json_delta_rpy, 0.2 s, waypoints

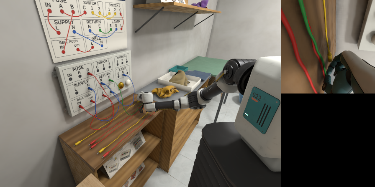R 347 -690 807, -44 -63 -64, 80 -60 3, 0, tips 18 36 105, 19 52 106, 6 44 68, -10 40 61, -21 39 55. Base. Camera 423 307 1404, -4 -88 -47, -100 4 0

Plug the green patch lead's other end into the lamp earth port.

{"arm": {"position": {"x": 6.6, "y": 10.3, "z": 2.9}, "rotation": {"roll": -0.1, "pitch": 0.0, "yaw": 0.0}, "thumb": {"thumb_x": 0.1, "thumb_y": 3.7, "thumb_z": -0.9}, "index": {"index_x": 0.8, "index_y": -2.4, "index_z": -0.9}, "middle": {"middle_x": 0.0, "middle_y": 0.0, "middle_z": -2.2}, "ring": {"ring_x": 0.0, "ring_y": 1.0, "ring_z": -1.4}, "little": {"little_x": 0.0, "little_y": 1.0, "little_z": -1.4}}, "base": {"forward": 0.1, "left": -0.1, "turn_left": 0.0}}
